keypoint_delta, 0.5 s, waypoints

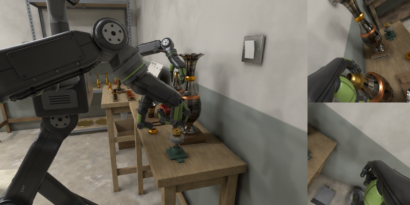R 17 189 397, 0 100 0, 100 0 7, 26, tips 17 18 106, 16 76 108, 6 44 74, -10 40 66, -21 39 59. L 126 205 1062, -1 100 0, -59 -1 81, 59, tips 15 -9 124, 24 -84 125, 6 -83 125, -10 -42 58, -22 -41 53. Base. Camera 429, -1 30 96, 100 2 0

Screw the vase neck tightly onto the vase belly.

R499499500504501501495501500t500500500m500500499r500500500l500500500 L498499500473501435529501561t500500500i500500500m500499500r500501506l501501505 B500500500
